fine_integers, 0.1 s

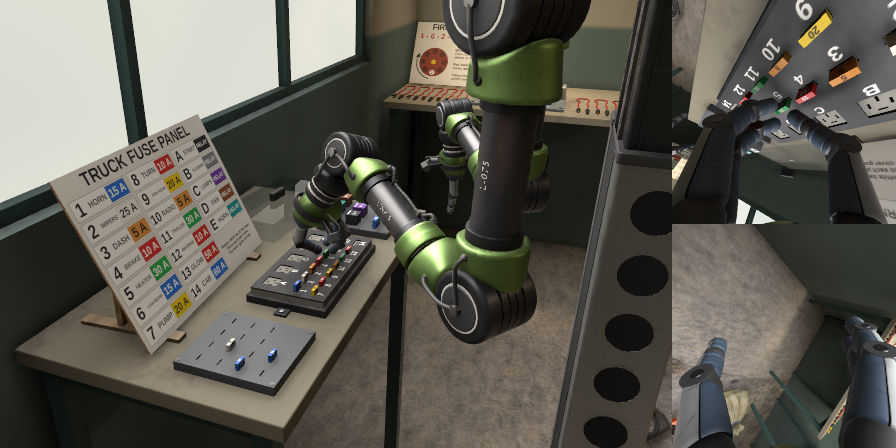R 299 -581 2, 34 -52 -78, 55 -57 61, 126, tips 0 -75 146, 12 74 147, -12 74 147. L 415 -30 54, 10 -46 -88, 79 58 -21, 8, tips 0 12 144, 12 -15 146, -12 -10 145. Base. Camera 12 938 572, 33 -85 -41, -93 -36 0
29927,-58098,193,23170,8847,1774,12610,0,-7486,14558,1151,7366,14673,-1152,7366,14673,41546,-2950,5359,12009,25197,-5505,776,0,1226,14418,1151,-1528,14588,-1152,-991,14477,0,0,0

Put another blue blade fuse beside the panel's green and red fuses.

29928,-58114,160,23165,8845,1776,12610,0,-7483,14560,1151,7360,14675,-1151,7360,14675,41383,-1623,7213,12014,25183,-5507,871,0,1318,14430,1152,-1248,14661,-1151,-1141,14589,-9,3,0
